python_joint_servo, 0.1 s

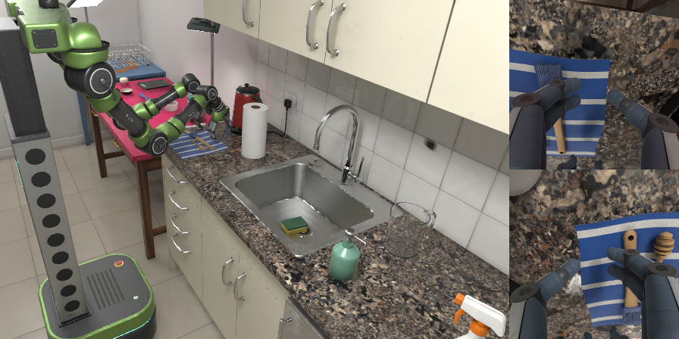R joints -20 30 87 -13 -78 -163, 663 -33 958, 0 0 -100, -100 -2 0, 32, tips 0 -25 145, 12 24 147, -12 24 147. L joints -11 26 93 -8 -80 -169, 662 125 959, 0 -1 -100, 100 2 0, 32, tips 0 25 145, 12 -24 147, -12 -24 146. Torso joints 628. Base. Camera -178 -1549 1774, 49 71 -50, 84 -54 5
right.servo_j([-0.353, 0.520, 1.516, -0.223, -1.368, -2.836])
right.gripper.move(0.032)
right.move_thumb(0.000, -0.025, 0.145)
right.move_index(0.012, 0.024, 0.147)
right.move_middle(-0.012, 0.024, 0.147)
left.servo_j([-0.188, 0.458, 1.621, -0.131, -1.392, -2.953])
left.gripper.move(0.032)
left.move_thumb(0.000, 0.025, 0.145)
left.move_index(0.012, -0.024, 0.147)
left.move_middle(-0.012, -0.024, 0.146)
torso.move(0.628)
base.move(0.000, 0.000, 0.000)

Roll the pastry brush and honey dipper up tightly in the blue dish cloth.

right.servo_j([-0.353, 0.505, 1.499, -0.218, -1.353, -2.829])
right.move_index(0.012, 0.024, 0.146)
right.move_middle(-0.012, 0.024, 0.146)
left.servo_j([-0.189, 0.446, 1.597, -0.134, -1.375, -2.950])
left.move_index(0.012, -0.023, 0.146)
